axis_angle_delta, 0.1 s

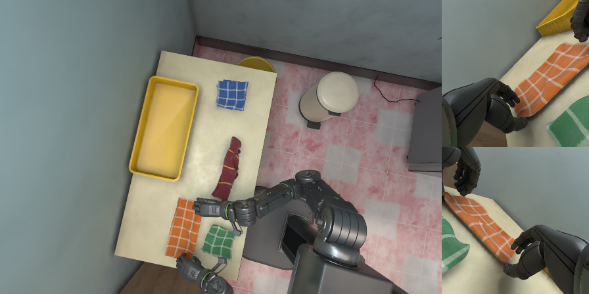R 443 -105 33, 35 9 -93, 91 22 36, 28, tips 13 19 105, 18 60 105, 3 60 105, -11 60 102, -23 62 92. L 442 85 33, 19 0 -98, -98 2 -19, 28, tips 13 -18 104, 18 -59 106, 3 -60 106, -10 -60 102, -23 -62 92. Base. Camera 418 -282 995, 2 -7 -100, -96 -27 0

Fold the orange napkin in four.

right position: -0.2 -0.1 1.4; rotation: -0.18 0.62 0.76 3.2; gripper: 2.9; thumb: 0.0 -0.1 0.0; index: 0.0 0.1 0.0; middle: 0.0 0.0 0.0; ring: 0.0 0.0 0.0; little: 0.1 0.0 0.0
left position: -0.2 0.1 1.4; rotation: -0.02 0.65 -0.76 3.3; gripper: 2.9; thumb: 0.0 0.0 0.0; index: 0.0 0.0 0.0; middle: 0.0 0.0 0.0; ring: 0.0 0.0 0.0; little: 0.0 0.0 0.0
base: 0.0 0.0 0.0
